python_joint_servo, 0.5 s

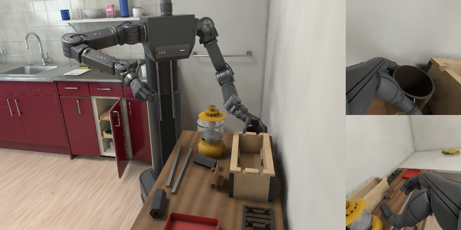R joints 77 79 -102 125 9 -26 141, 504 -223 272, 33 74 -59, 91 -41 0, 53, tips 13 6 104, 20 73 106, 5 73 105, -8 34 55, -18 33 50. L joints 15 19 -31 79 149 40 -47, 620 190 67, 71 -42 -57, -51 -86 0, 81, tips 13 8 104, 18 -86 105, 3 -85 105, -10 -85 102, -23 -85 87. Torso joints 813. Base. Camera 1563 -507 624, -88 30 -37, 34 94 -5
right.servo_j([1.344, 1.383, -1.781, 2.186, 0.162, -0.454, 2.453])
right.gripper.move(0.053)
right.move_thumb(0.013, 0.006, 0.104)
right.move_index(0.020, 0.073, 0.106)
right.move_middle(0.005, 0.073, 0.105)
right.move_ring(-0.008, 0.034, 0.055)
right.move_little(-0.018, 0.033, 0.050)
left.servo_j([0.269, 0.325, -0.539, 1.378, 2.594, 0.706, -0.815])
left.gripper.move(0.081)
left.move_thumb(0.013, 0.008, 0.104)
left.move_index(0.018, -0.086, 0.105)
left.move_middle(0.003, -0.085, 0.105)
left.move_ring(-0.010, -0.085, 0.102)
left.move_little(-0.023, -0.085, 0.087)
torso.move(0.813)
base.move(0.000, 0.000, 0.000)

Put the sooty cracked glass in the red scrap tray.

right.move_index(0.020, 0.072, 0.106)
right.move_middle(0.005, 0.072, 0.105)
right.move_ring(-0.008, 0.034, 0.056)
right.move_little(-0.018, 0.033, 0.049)
left.servo_j([0.271, 0.324, -0.540, 1.375, 2.593, 0.707, -0.815])
left.gripper.move(0.060)
left.move_thumb(0.013, -0.011, 0.107)
left.move_index(0.017, -0.076, 0.107)
left.move_middle(0.003, -0.079, 0.105)
left.move_ring(-0.010, -0.080, 0.102)
left.move_little(-0.023, -0.080, 0.089)
